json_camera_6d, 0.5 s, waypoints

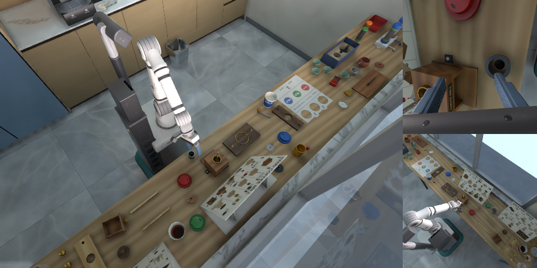R -37 92 1226, 25 77 59, -66 -31 68, 72. Base. Camera 1212, 1 -50 -87
{"arm": {"position": [-0.037, 0.092, 1.226], "rotation": [-0.709, 0.563, -0.425, -0.659, -0.313, 0.684], "gripper": 0.072}, "base": [0.000, 0.000, 0.000]}

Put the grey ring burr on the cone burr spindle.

{"arm": {"position": [-0.054, 0.091, 1.241], "rotation": [-0.107, 0.609, -0.786, -0.994, -0.042, 0.103], "gripper": 0.072}, "base": [0.000, 0.000, 0.000]}
